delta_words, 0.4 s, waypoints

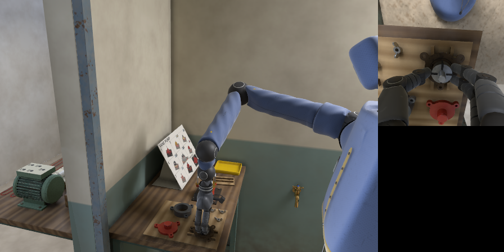R 79 826 1140, -1 100 0, -29 0 -96, 44, tips 0 -34 177, 15 32 178, -15 32 178. Base. Camera 882, 0 30 95, 100 -1 0

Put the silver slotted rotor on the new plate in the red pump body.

R up 4 tipaway 0 close 19t500523493i500484495m500484496 B500500500
